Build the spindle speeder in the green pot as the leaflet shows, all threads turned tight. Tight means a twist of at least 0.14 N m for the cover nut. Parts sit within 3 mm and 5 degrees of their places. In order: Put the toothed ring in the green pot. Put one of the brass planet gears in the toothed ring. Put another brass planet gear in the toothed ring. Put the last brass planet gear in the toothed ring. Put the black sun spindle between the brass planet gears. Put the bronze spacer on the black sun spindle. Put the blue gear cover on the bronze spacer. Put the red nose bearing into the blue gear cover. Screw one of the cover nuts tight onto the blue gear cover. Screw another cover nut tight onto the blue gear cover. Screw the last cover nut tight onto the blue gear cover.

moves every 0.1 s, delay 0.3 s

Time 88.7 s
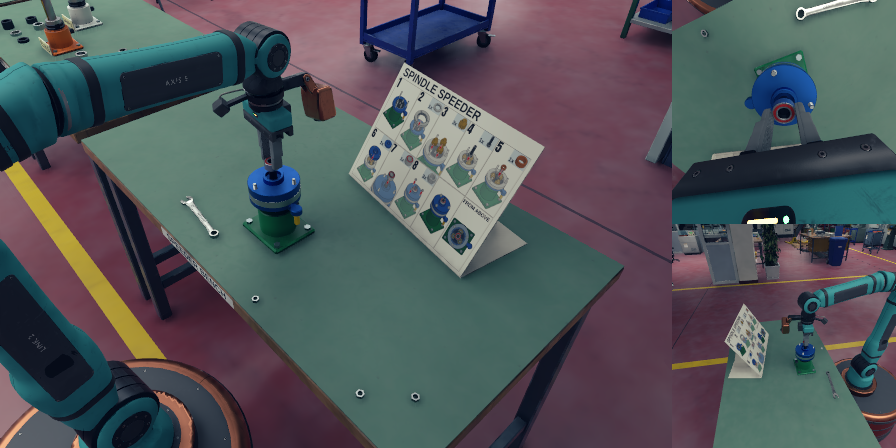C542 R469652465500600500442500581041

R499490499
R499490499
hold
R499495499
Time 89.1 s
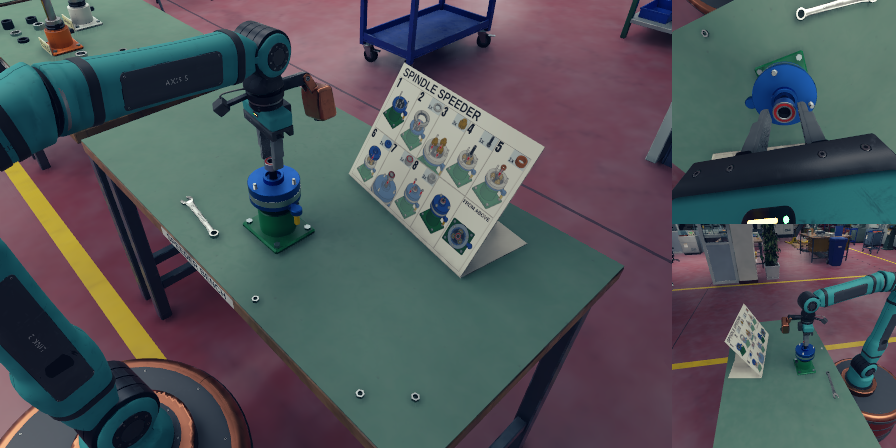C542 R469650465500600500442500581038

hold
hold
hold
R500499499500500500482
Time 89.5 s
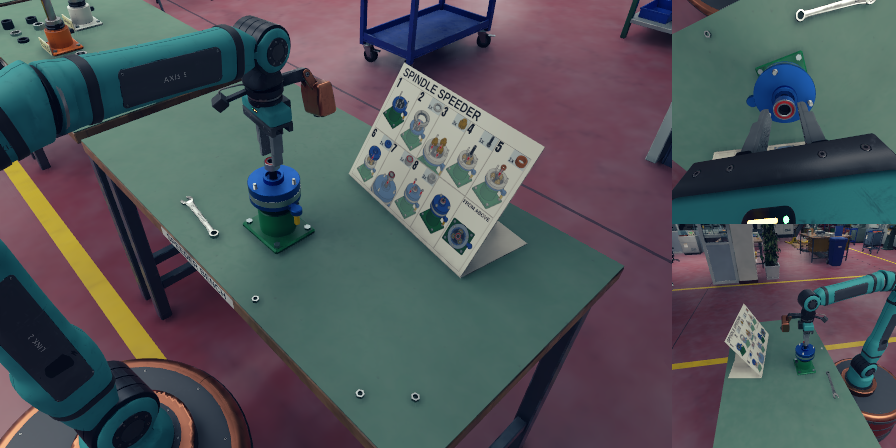C542 R469648465500600500442500581038

hold
hold
hold
hold
R499503500
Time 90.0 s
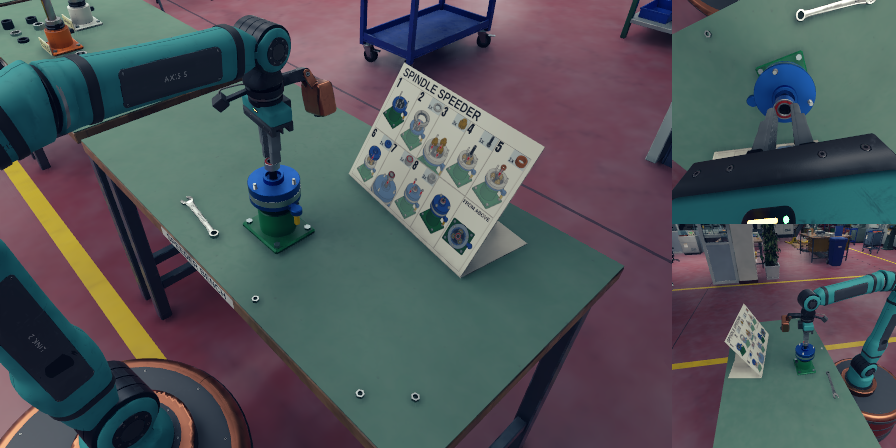C542 R469648465500600500442500581020

R499506500
R499510500
R499511499
R499514499
R499518499
R499519499
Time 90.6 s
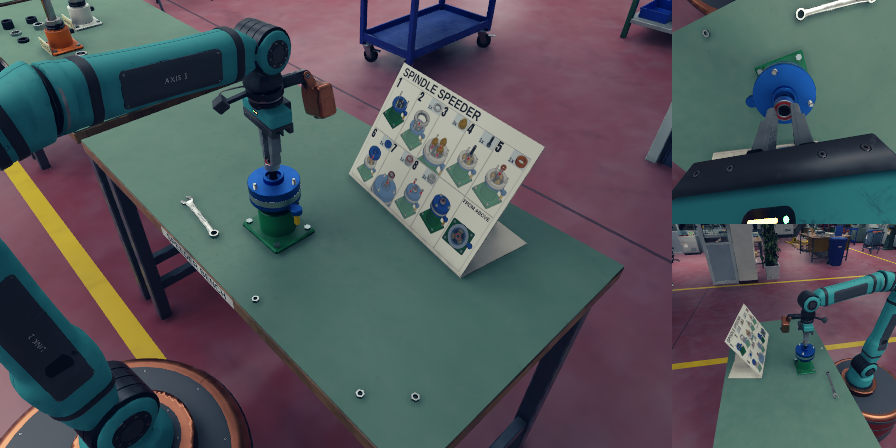C542 R469650465500600500442500581020

R499521499
R499522499
R499522499
R499522499
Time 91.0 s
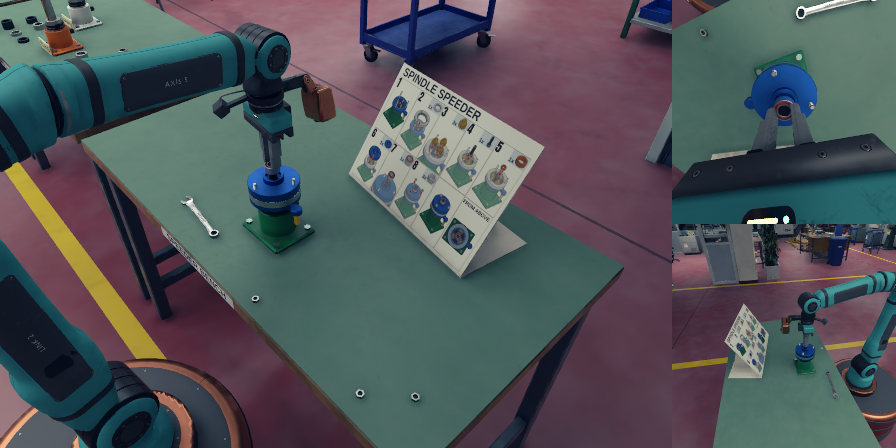C542 R469653465500600501442500581020

R499522499
hold
hold
R499511499
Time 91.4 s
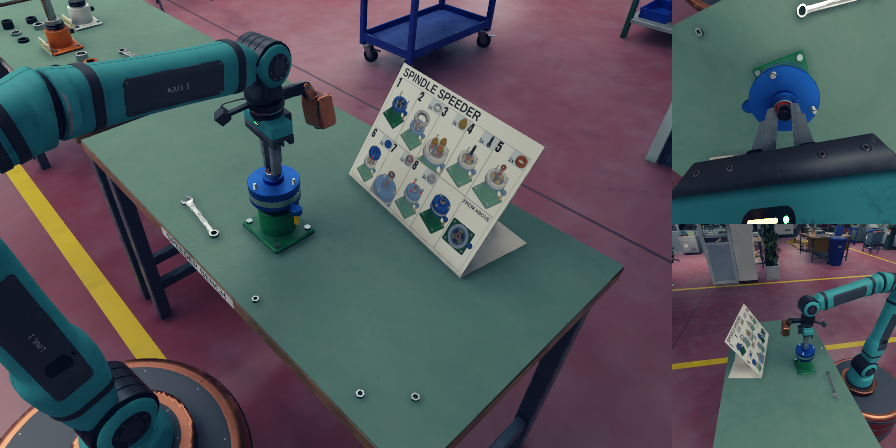C542 R469656465500600501442500581020

R499507499
R499504499
R499501499
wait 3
R499491499500500500505
R499482497500499500500
R498475484500492500500
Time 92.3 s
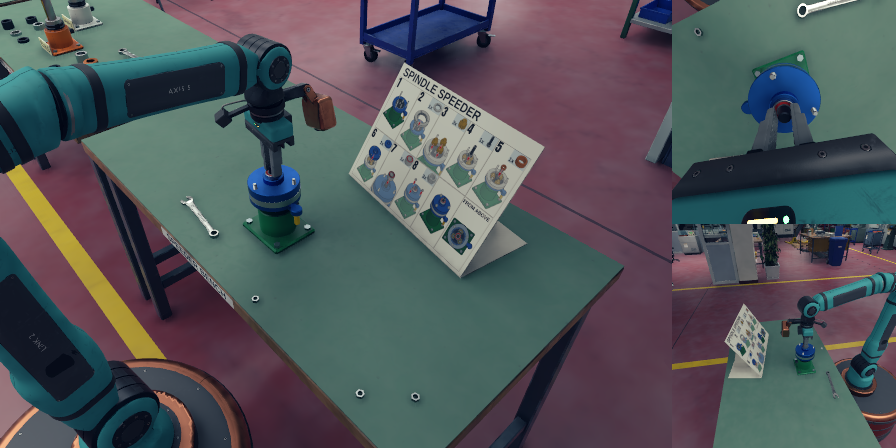C542 R469656465500600500442500581020

R496474467500483500500
R493485448500471500500
R491498434500462500500
R490511429500455500500
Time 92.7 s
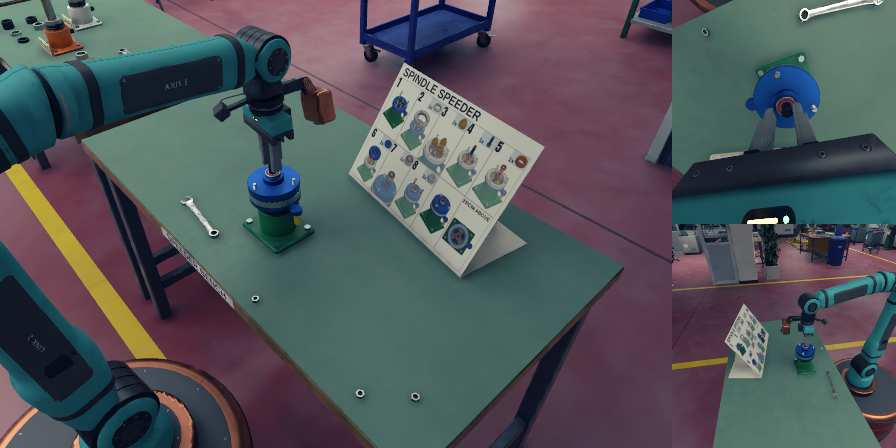C542 R469649459500600500433500574025

R490517428500451500500
R490521429500450500500
R490524431499449499500
R490532437499451499500
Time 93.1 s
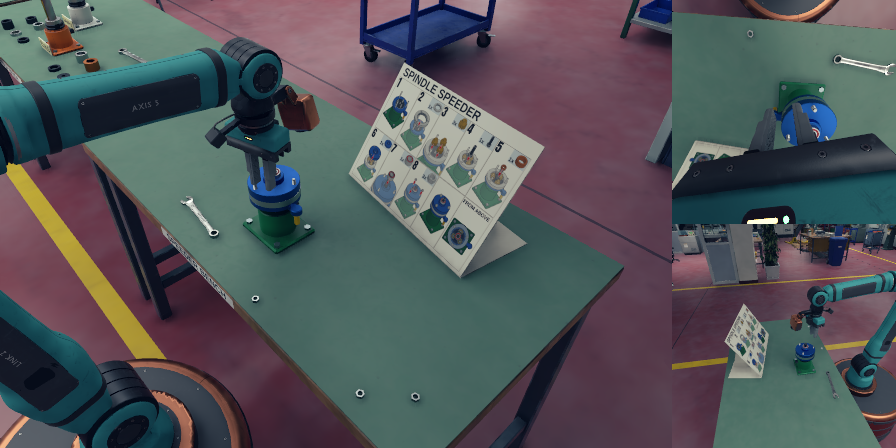C542 R466652440500600501408499540025

R490541445499455499500
R493554462499464500500
R496563478499474500500
R498563491499485500500
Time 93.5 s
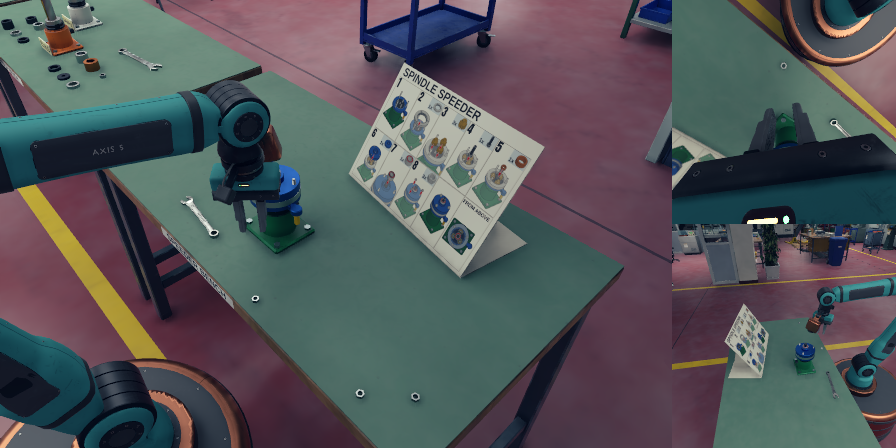C542 R463661419500600500401500485025

R499556497
R499542499500497500500
R499530499
R500517499
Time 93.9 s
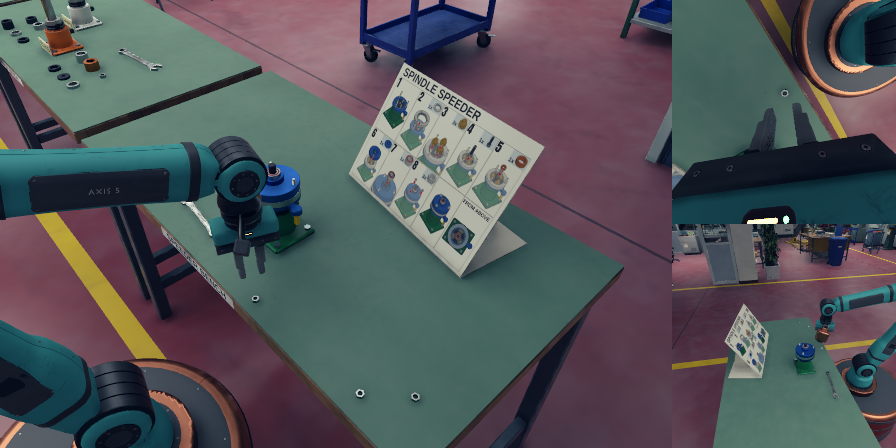C542 R463681413500600500407500463025

hold
hold
hold
R499499500
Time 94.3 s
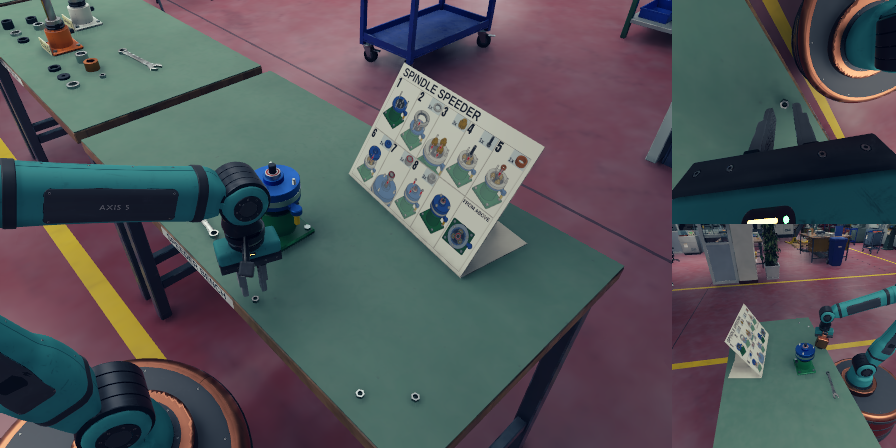C542 R463689413500600500407500462025

hold
R499503500
R499510500
R499516500
R498518500500501500500
R498515500
hold
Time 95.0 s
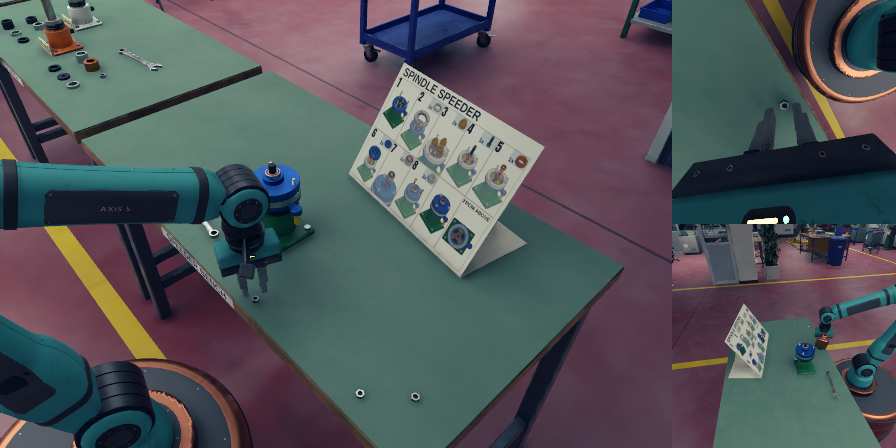C542 R462691413500600500407500462025

hold
hold
hold
R500499499500500500484
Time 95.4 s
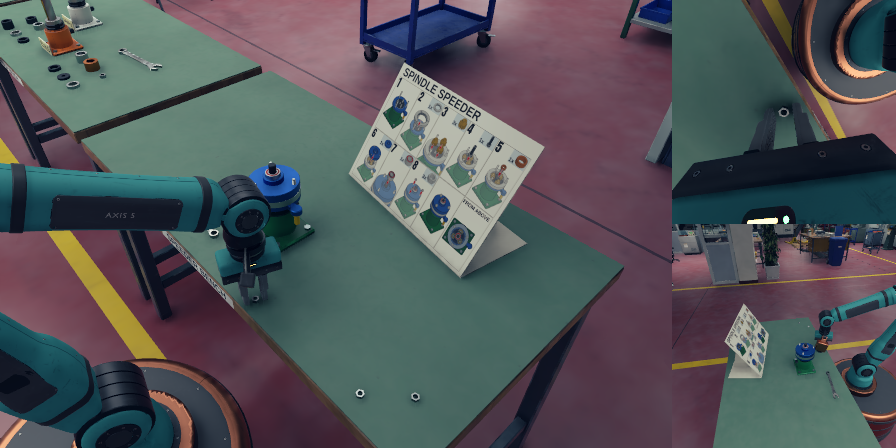C542 R462696413500600500407500463025

hold
hold
hold
R499498500
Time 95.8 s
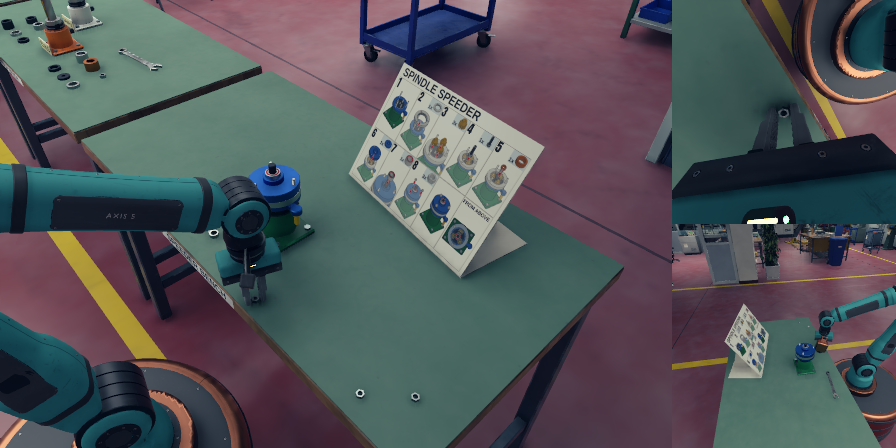C542 R462696413500600500407500463012

R499489501500499500496
R500478503500497500500
R501461512500491500500
R502448523500485500500
R502440536500477500500
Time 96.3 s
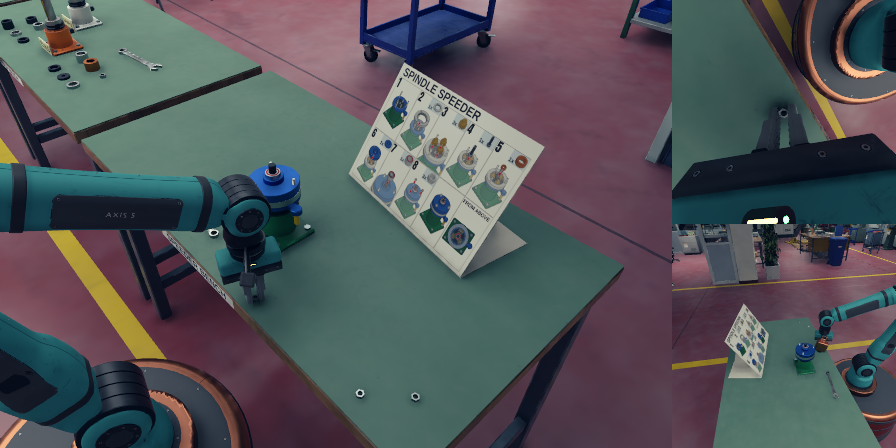C542 R462692414500600500408500461012

R502436545500471500500
R503435551501466501500
R504435554501463501500
R504436555501460501500
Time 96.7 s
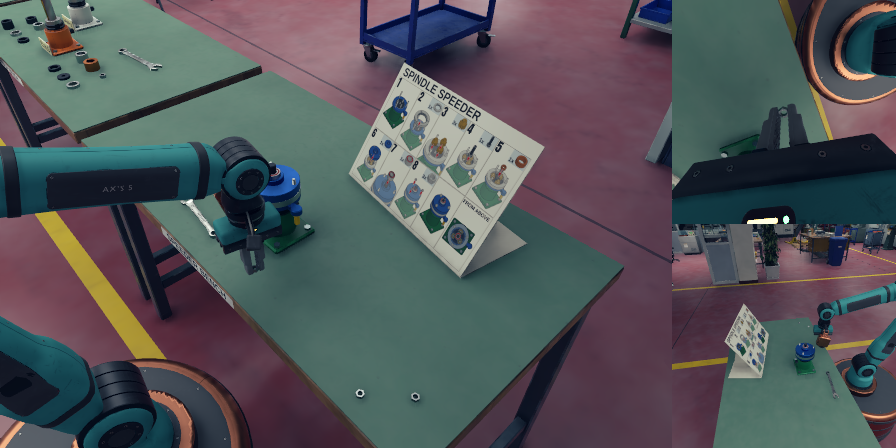C542 R463676423501600499418500443012

R504436556500459500500
R503438557500458500500
R503440559500458500500
R504447564500459501500
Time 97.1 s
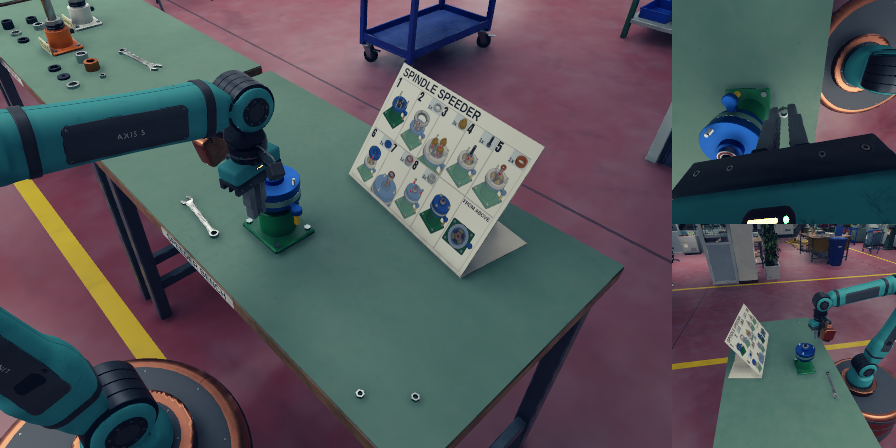C542 R465652443500600500455500411012

R505460567500461501500
R504492564500464501500
R503523555501468500500
R502545537501475500500
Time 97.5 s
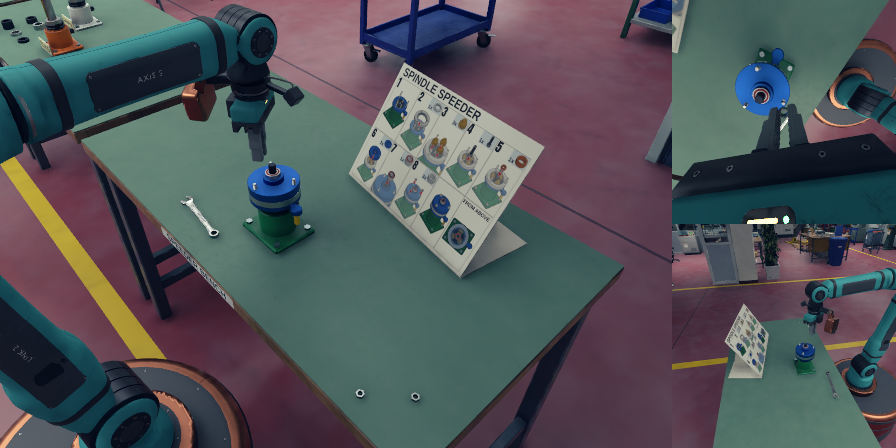C542 R466637461500600499493499400012

R501552521501482500500
R500544509501489500500
R499533503
R499519500
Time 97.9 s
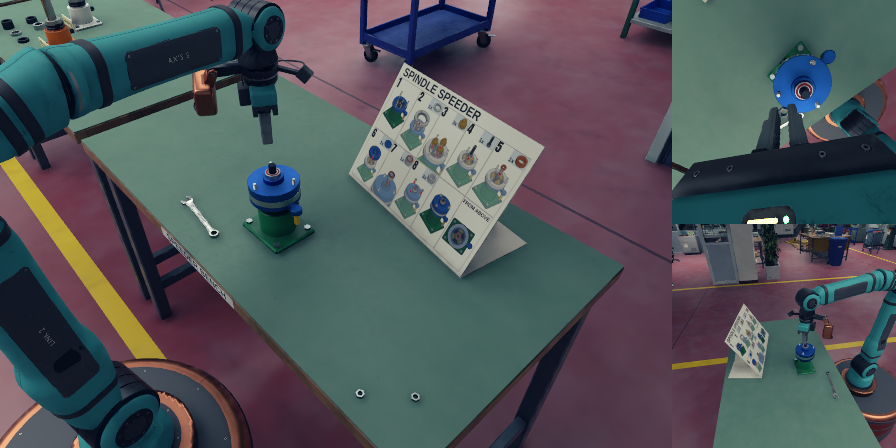C542 R467650476500600500526500403012

hold
R500502499
hold
hold
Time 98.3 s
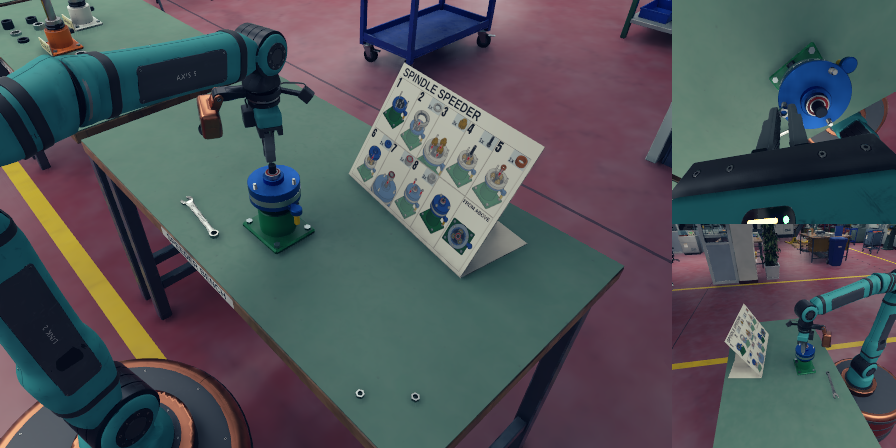C542 R467656476500600500529500404012

R500501499
R500502499
R500504499
R499504499
R499504499
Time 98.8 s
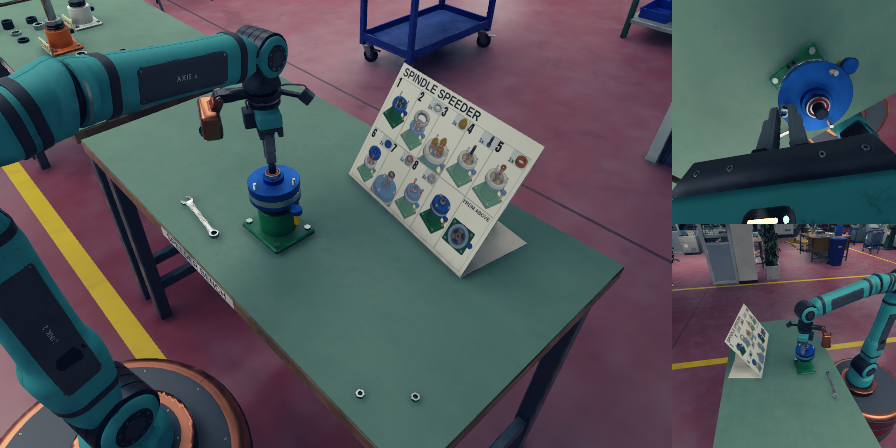C542 R467657476500600500529500404012

R499504499
R500504499
R500504499500504500500
R500502500500523500500
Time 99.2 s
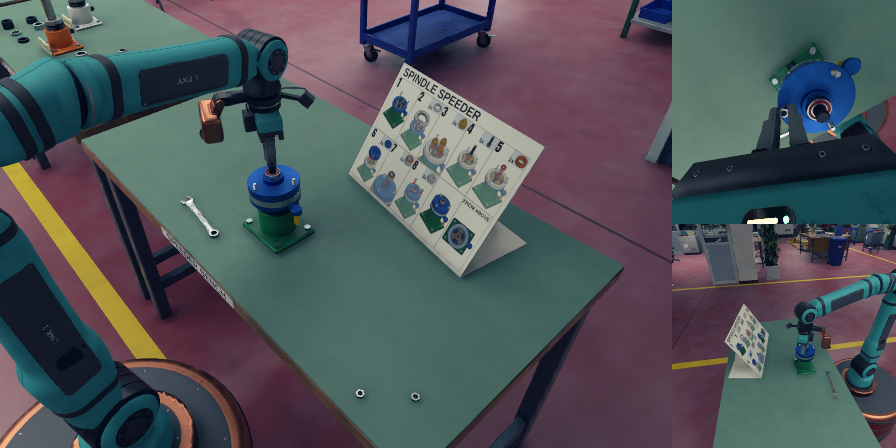C542 R467658476500600500529500404012

R500501500500545499500
R500499499500562499500
R500499499500570499500
R500499499500573500500
